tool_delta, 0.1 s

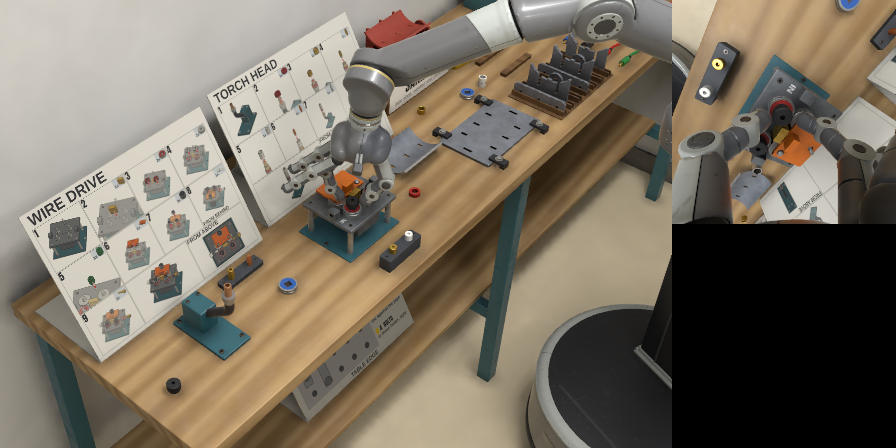R 37 1231 1431, -11 99 2, -98 -11 15, 29, tips 0 -27 176, 30 124 157, 0 25 178, -30 123 159. Base. Camera 2221, 0 68 74, 100 0 0

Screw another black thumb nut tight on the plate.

R499500501500505451501t500500500i500500500m500500500r500502498
